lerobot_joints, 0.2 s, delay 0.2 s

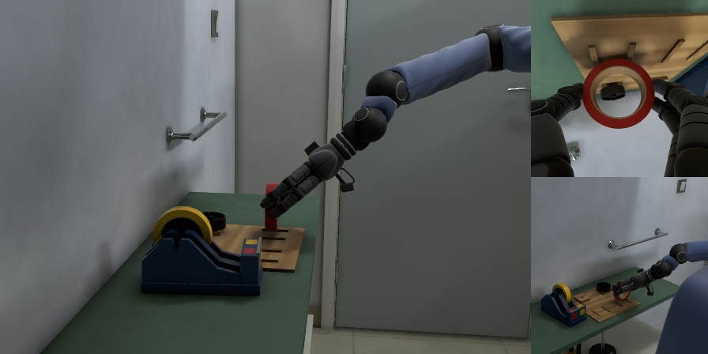R joints 92 58 -105 121 -34 -32 39, 827 -203 859, 69 30 -66, -22 95 21, 97, tips 0 -62 177, 15 57 178, -15 57 178. Torso joints 586. Base. Camera 411 1140 1236, 30 -93 -22, -95 -31 1
{"j1.pos": 92.4, "j2.pos": 58.2, "j3.pos": -105.0, "j4.pos": 121.1, "j5.pos": -34.3, "j6.pos": -32.2, "j7.pos": 39.1, "grip.pos": 63, "thumb_x.pos": 0.0, "thumb_y.pos": -62.0, "thumb_z.pos": 177.1, "index_x.pos": 15.2, "index_y.pos": 57.1, "index_z.pos": 178.3, "middle_x.pos": -15.2, "middle_y.pos": 57.3, "middle_z.pos": 178.5, "t1.pos": 586.0, "forward.pos": 0.0, "left.pos": 0.0, "turn_left.pos": 0.0}

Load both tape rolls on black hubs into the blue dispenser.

{"j1.pos": 98.5, "j2.pos": 54.6, "j3.pos": -108.2, "j4.pos": 118.5, "j5.pos": -38.7, "j6.pos": -29.8, "j7.pos": 12.3, "grip.pos": 54, "thumb_x.pos": 0.0, "thumb_y.pos": -39.9, "thumb_z.pos": 176.1, "index_x.pos": 15.2, "index_y.pos": 40.0, "index_z.pos": 177.4, "middle_x.pos": -15.2, "middle_y.pos": 39.1, "middle_z.pos": 177.5, "t1.pos": 586.3, "forward.pos": 0.0, "left.pos": 0.0, "turn_left.pos": 0.0}
